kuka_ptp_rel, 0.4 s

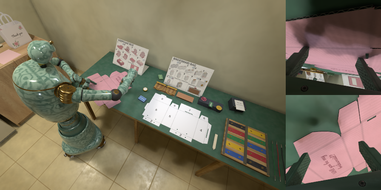R joints 76 39 -69 63 130 -104 -14, 569 -249 89, -13 42 -90, -90 34 28, 94. L joints 58 35 -99 127 21 -73 87, 376 8 18, 54 -49 -68, 67 74 0, 91. Torso joints 304. Base. Camera -58 -972 1109, 49 38 -78, 65 -76 3

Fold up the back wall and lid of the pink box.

R: PTP_REL {A1 4.77, A2 -14.52, A3 -7.46, A4 -12.90, A5 -16.47, A6 0.50, A7 5.63}
R: GRIP(103.1)
L: PTP_REL {A1 -0.18, A2 -0.10, A3 -0.03, A4 -0.24, A5 -0.24, A6 0.13, A7 -0.01}
